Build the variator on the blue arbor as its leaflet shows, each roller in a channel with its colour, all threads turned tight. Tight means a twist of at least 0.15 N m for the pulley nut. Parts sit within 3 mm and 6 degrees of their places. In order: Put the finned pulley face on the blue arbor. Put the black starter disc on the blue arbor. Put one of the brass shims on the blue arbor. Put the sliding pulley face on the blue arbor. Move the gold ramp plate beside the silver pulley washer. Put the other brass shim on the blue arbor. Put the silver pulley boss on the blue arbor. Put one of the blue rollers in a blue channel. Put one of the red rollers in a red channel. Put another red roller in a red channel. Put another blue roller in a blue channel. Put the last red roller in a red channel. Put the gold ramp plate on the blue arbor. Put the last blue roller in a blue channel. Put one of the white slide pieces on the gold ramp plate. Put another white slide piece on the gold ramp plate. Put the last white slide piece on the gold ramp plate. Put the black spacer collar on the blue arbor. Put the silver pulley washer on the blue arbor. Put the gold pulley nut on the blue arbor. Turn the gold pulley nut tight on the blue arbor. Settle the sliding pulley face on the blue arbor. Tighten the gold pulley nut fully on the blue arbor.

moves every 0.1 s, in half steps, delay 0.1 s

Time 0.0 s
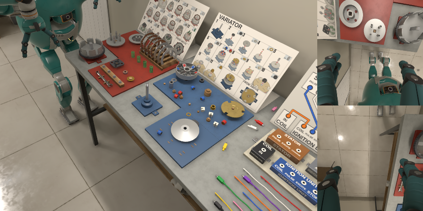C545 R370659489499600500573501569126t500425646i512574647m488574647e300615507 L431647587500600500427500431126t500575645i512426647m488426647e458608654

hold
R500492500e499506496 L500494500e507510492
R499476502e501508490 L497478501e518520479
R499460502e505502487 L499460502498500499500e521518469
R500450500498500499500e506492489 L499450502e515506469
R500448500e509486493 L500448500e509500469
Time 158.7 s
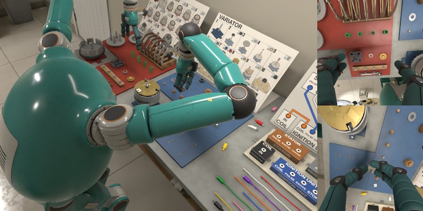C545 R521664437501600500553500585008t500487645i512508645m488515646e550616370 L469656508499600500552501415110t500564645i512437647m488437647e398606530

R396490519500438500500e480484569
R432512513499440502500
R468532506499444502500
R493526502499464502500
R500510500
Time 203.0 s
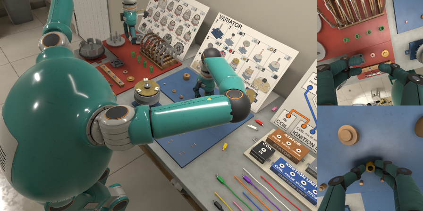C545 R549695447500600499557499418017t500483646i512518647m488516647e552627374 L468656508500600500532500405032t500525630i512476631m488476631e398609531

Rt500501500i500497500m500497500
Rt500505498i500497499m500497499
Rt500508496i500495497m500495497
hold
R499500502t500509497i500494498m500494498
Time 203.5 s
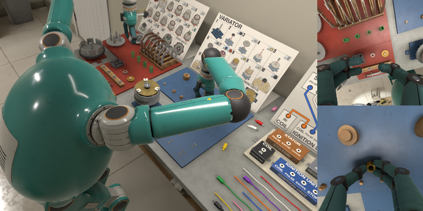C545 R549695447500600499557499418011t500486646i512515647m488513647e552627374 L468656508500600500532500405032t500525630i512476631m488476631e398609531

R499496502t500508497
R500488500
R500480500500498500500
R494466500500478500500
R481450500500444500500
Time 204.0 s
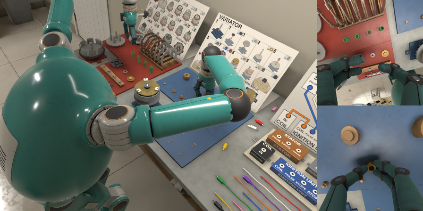C545 R549692447500600498559499419010t500487645i512515647m488513647e552626374 L468656508500600500532500405032t500525630i512476631m488476631e398609531

R465442498500422500500
R454440499500414500500
R444442498500412500500e494470500
R437446497499412502500
R433452498499412502500
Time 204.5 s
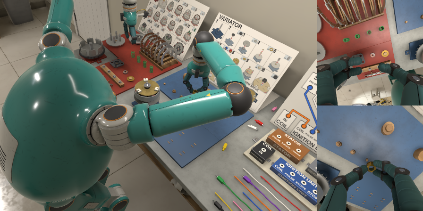C545 R538677447501600500598499480010t500487645i512515647m488513647e551620374 L468656508500600500532500405032t500525630i512476631m488476631e398609531

R429460497500412500500
R427466496500414500500
R425472497499414502500
R422476499499414502500e492490529
R420478498500414500500e488486530
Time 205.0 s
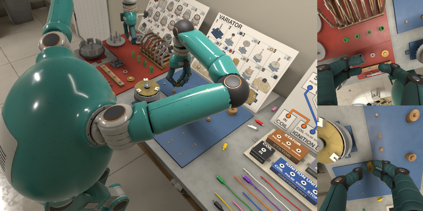C545 R518667446500600500582500558010t500487645i512515647m488513647e549616379 L468656508500600500532500405032t500525630i512476631m488476631e398609531

R421480496500412500500e488492536
R419484495499412502500e485498543
R423482497500414500500e485498543
R427486496500414500500e482500547
R441494499499414502500t500507498m500493497e486506540
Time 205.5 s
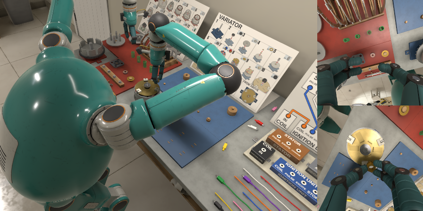C545 R497662446501600500514500599010t500487645i512515647m488513647e546614389 L468656508500600500532500405032t500525630i512476631m488476631e398609531

R462504500499414502500e492516529
R482508498500432500500e499520516
R494504500500468500500e500508506
hold
R500502500499500502500
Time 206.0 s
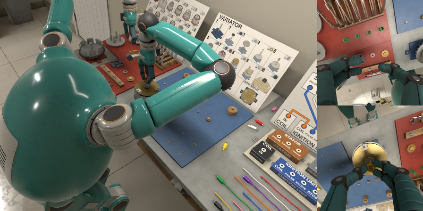C545 R490662446500600500460500592011t500486646i512515647m488513647e543617396 L468656508500600500532500405032t500525630i512476631m488476631e398609531

hold
R500500500500500500500
R500500500
R501504498503500499500
R501508496
R501510496
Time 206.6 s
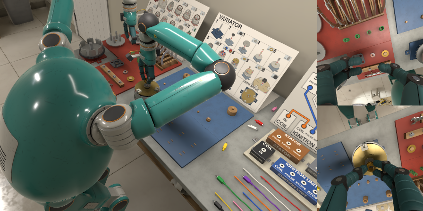C545 R490663445500600501460499592011t500486646i512515647m488513647e544617395 L468656508500600500532500405032t500525630i512476631m488476631e398609531

R501510498
R500508500
R500508500
R500510500
hold
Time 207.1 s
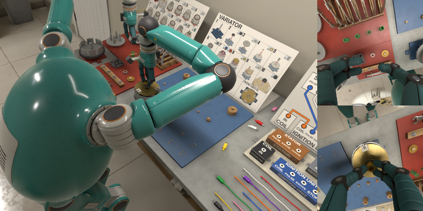C545 R490665445500600501460499592011t500486646i512515647m488513647e544618395 L468656508500600500532500405032t500525630i512476631m488476631e398609531

R500502500
R500500500
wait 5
R500500500502546501500t500508497i500493498
R500500500502590501500t500509496m500492497
R500500500499608502500e496474492
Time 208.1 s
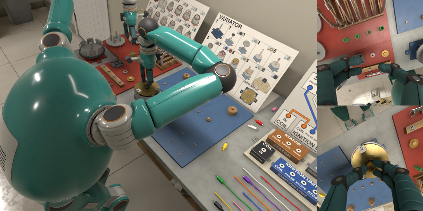C545 R490666445500600502481498598010t500486646i512514647m488513647e544618395 L468656508500600500532500405032t500525630i512476631m488476631e398609531

R502500501499610502500i500493497
R502500501499610502500
R502500501499610502500e495472490
R504500501501610503500
R504500499501610503500
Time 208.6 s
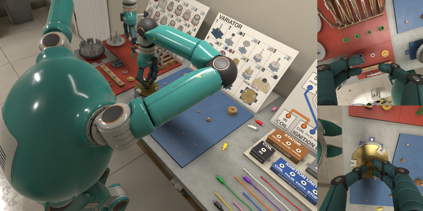C545 R489666445500600501574499568010t500485646i512514646m488512646e543611393 L468656508500600500532500405032t500525630i512476631m488476631e398609531

R504500499499610502500e494470487
R504500499499610502500
R504500499499610502500
R504500499499612502500t500511496i500495499m500495498
R504500499499612502500e489468490
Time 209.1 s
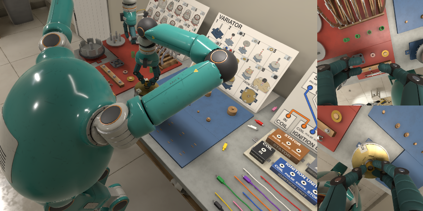C545 R489666445500600501596500473011t500485646i512513646m488511646e541604391 L468656508500600500532500405032t500525630i512476631m488476631e398609531

R505500498499610502500
R505502498499610502500
R503502497499610502500e486470491
R503502497499610502500
R503502497499610502500
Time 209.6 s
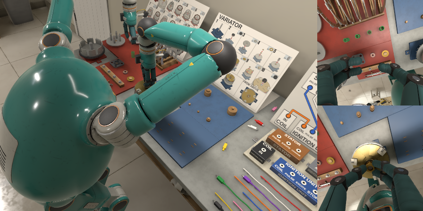C545 R489666445500600502527502404011t500484646i512512646m488511646e538597389 L468656508500600500532500405032t500525630i512476631m488476631e398609531

R503502497499610502500
R503502497499610502500e480466491
R503502497499610502500
R503502497499610502500
R501502496499610502500
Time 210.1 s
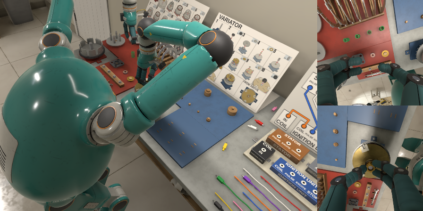C545 R490666446500600502432502427010t500485646i512513646m488512646e533589387 L468656508500600500532500405032t500525630i512476631m488476631e398609531

R501502496499610502500e486482497
R501502496499610502500
R501502496499610504500e496496499
R499502496499610504500
R499502497499602502500
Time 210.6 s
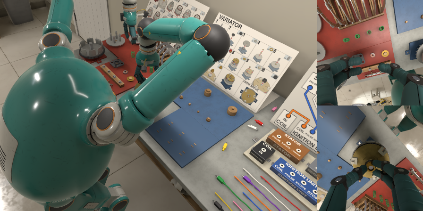C545 R490666445500600502402500520010t500486646i512514647m488512647e530584386 L468656508500600500532500405032t500525630i512476631m488476631e398609531

R499502497500564500500
R498500499500524500500
hold
hold
R500502500500494500500t500508497i500495498m500494498
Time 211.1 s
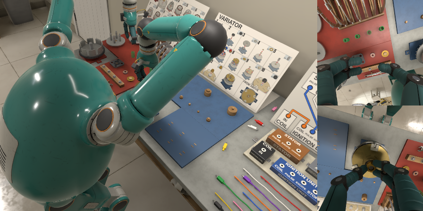C545 R490666445501600502417499556010t500486646i512514647m488513647e527581385 L468656508500600500532500405032t500525630i512476631m488476631e398609531

R500502500500490500500t500503499i500498499m500498499
R500500500496490501500t500499500i500501500m500501500
R498500499494482500500t500498500i500502500m500503500
R498502499496448501500t500497500i500503500m500504500
R498502499497410501500t500496500i500504500m500505500
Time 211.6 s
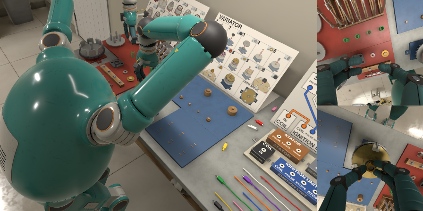C545 R490666445500600499410501544014t500484646i512516647m488514647e528582386 L468656508500600500532500405032t500525630i512476631m488476631e398609531

R501500498500392500500t500492499i500506500m500508500
R502500501502388501500t500492499m500506500
R502500501500388500500t500496500i500503500m500504500
R500500500500388500500m500501500e519530507
R500500500500388500500t500501500
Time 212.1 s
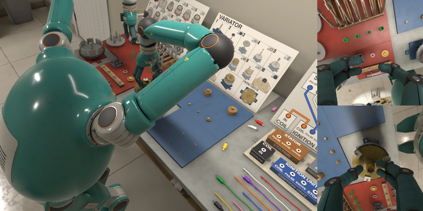C545 R490666445500600499414500448029t500476646i512522647m488522647e534591388 L468656508500600500532500405032t500525630i512476631m488476631e398609531

R500500500500388500500t500501500
R500500500499390502500e514528507
R500500500499390502500t500501500
R500500500500388500500
R500502500502388501500
